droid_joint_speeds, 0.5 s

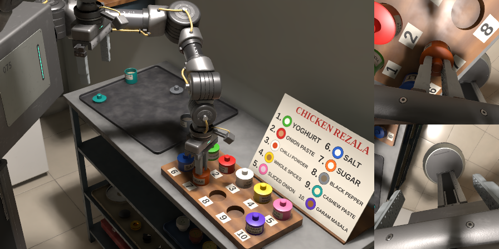R joints 145 1 -93 112 -61 49 -147, 316 24 498, 0 0 -100, 0 -100 0, 110. L joints 86 28 -113 92 -66 -4 136, 525 233 78, 0 0 -100, -31 -95 0, 16. Torso joints 831. Base. Camera 847 -1033 1110, -23 80 -56, 96 28 0

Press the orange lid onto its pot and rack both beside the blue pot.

[0.00, 0.00, 0.00, 0.00, 0.00, 0.00, 0.00, 0.00, 0.00, 0.00, 0.00, 0.00, 0.00, 0.00, -0.02, 0.69, 0.000, 0.000, 0.000, 0.000]
